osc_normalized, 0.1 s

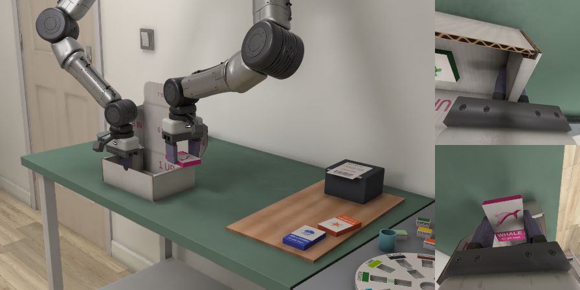R -105 -109 920, 0 0 -100, -98 18 0, 54. L -110 152 823, 0 0 -100, -2 100 0, 9. Base. Camera -997 -1097 1339, 69 67 -28, 70 -72 1

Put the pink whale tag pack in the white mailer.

[0.000, 0.144, 0.004, -0.001, -0.001, 0.090, -0.07, 0.000, 0.000, 0.000, 0.000, 0.000, 0.000, 0.85, 0.000, 0.000, 0.000]
